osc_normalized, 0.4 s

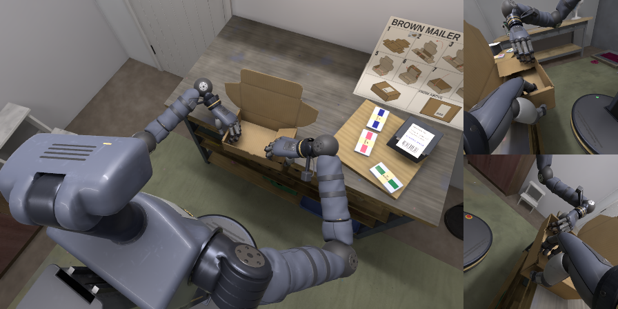R 459 -142 858, -1 13 -99, -10 99 13, 45, tips 16 17 124, 21 76 125, 4 78 125, -13 72 122, -27 75 109. L 462 86 831, -45 -17 -88, -7 99 -16, 10, tips 17 -43 121, 20 -64 123, 4 -73 124, -12 -68 121, -28 -86 110. Base. Camera 94 -258 1722, 32 29 -90, 49 -86 -11

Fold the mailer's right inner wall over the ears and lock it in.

[0.014, -0.031, -0.036, -0.118, -0.020, 0.046, 0.49, -0.002, 0.027, -0.006, 0.000, -0.021, -0.003, 0.000, -0.006, 0.002, 0.000, 0.000, 0.000, 0.000, 0.000, 0.000, 0.000, 0.000, 0.000, 0.000, 0.000, 0.000, 0.99, 0.000, 0.000, 0.000, 0.000, 0.000, 0.000, 0.000, 0.000, 0.000, 0.000, 0.000, 0.000, 0.000, 0.000, 0.000, 0.000, 0.000, 0.000]
